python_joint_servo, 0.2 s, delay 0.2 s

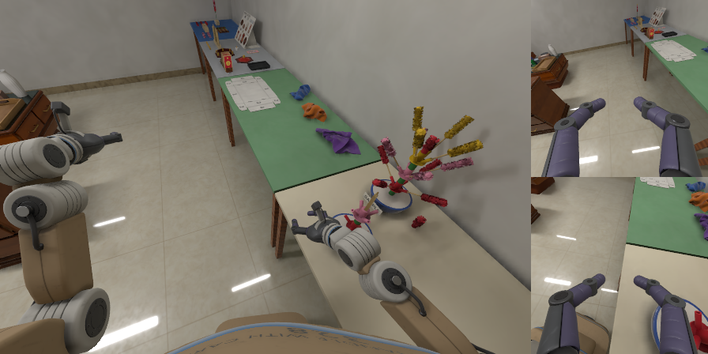R joints -9 15 -26 116 3 -53 96, 406 -160 189, 71 23 -66, 37 -93 7, 41, tips 0 -29 146, 0 29 146. L joints 23 6 5 116 9 -75 80, 564 380 433, 88 18 -44, 15 -98 -10, 41, tips 0 29 146, 0 -28 147. Torso joints 635. Base. Head -6 49. Camera 92 -8 762, 66 -7 -75, -10 -99 0
right.servo_j([-0.164, 0.261, -0.451, 2.022, 0.047, -0.919, 1.678])
right.gripper.move(0.041)
right.move_thumb(0.000, -0.029, 0.146)
right.move_index(0.000, 0.029, 0.146)
left.servo_j([0.406, 0.103, 0.094, 2.019, 0.157, -1.317, 1.390])
left.gripper.move(0.041)
left.move_thumb(0.000, 0.029, 0.146)
left.move_index(0.000, -0.028, 0.147)
torso.move(0.635)
base.move(0.000, 0.000, 0.000)
head.move(-0.100, 0.849)

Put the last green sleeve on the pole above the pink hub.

right.servo_j([-0.168, 0.261, -0.456, 2.026, 0.059, -0.918, 1.669])
right.move_index(0.000, 0.030, 0.146)
left.servo_j([0.403, 0.098, 0.101, 2.026, 0.152, -1.319, 1.387])
left.move_index(0.000, -0.029, 0.147)
base.move(-0.008, 0.010, -0.018)
head.move(-0.102, 0.850)
